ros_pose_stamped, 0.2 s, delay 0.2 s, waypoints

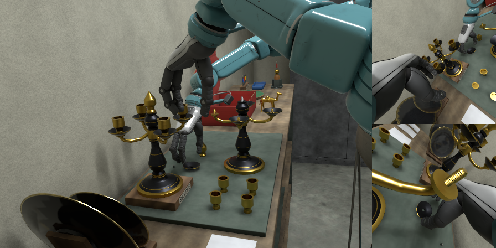R 580 27 56, 0 0 -100, 36 93 0, 61, tips 15 9 124, 21 85 125, 4 85 125. L 478 278 263, 0 0 -100, -93 36 0, 46, tips 15 -16 124, 21 -77 126, 4 -77 126. Camera 288 810 408, 34 -89 -30, -94 -33 -8
right_pose: {position: {x: 0.5796, y: 0.0271, z: 0.0556}, orientation: {x: -0.181, y: -0.984, z: 0.001, w: 0.000}}
right_gripper: {position: 0.0608}
right_thumb: {thumb_x: 0.0149, thumb_y: 0.0088, thumb_z: 0.1239}
right_index: {index_x: 0.0212, index_y: 0.0845, index_z: 0.1252}
right_middle: {middle_x: 0.0038, middle_y: 0.0847, middle_z: 0.1253}
left_pose: {position: {x: 0.4779, y: 0.2778, z: 0.2634}, orientation: {x: 0.566, y: -0.824, z: 0.000, w: 0.000}}
left_gripper: {position: 0.0461}
left_thumb: {thumb_x: 0.0152, thumb_y: -0.0162, thumb_z: 0.1244}
left_index: {index_x: 0.0208, index_y: -0.0774, index_z: 0.1256}
left_middle: {middle_x: 0.0040, middle_y: -0.0772, middle_z: 0.1255}

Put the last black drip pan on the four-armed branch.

right_pose: {position: {x: 0.5787, y: 0.0268, z: 0.0324}, orientation: {x: -0.186, y: -0.983, z: 0.000, w: 0.001}}
right_gripper: {position: 0.0603}
right_thumb: {thumb_x: 0.0149, thumb_y: 0.0087, thumb_z: 0.1239}
right_index: {index_x: 0.0212, index_y: 0.0850, index_z: 0.1252}
right_middle: {middle_x: 0.0039, middle_y: 0.0845, middle_z: 0.1253}
left_pose: {position: {x: 0.4774, y: 0.2773, z: 0.2637}, orientation: {x: 0.566, y: -0.824, z: 0.000, w: 0.000}}
left_gripper: {position: 0.0466}
left_thumb: {thumb_x: 0.0150, thumb_y: -0.0157, thumb_z: 0.1244}
left_index: {index_x: 0.0213, index_y: -0.0780, index_z: 0.1256}
left_middle: {middle_x: 0.0040, middle_y: -0.0773, middle_z: 0.1255}
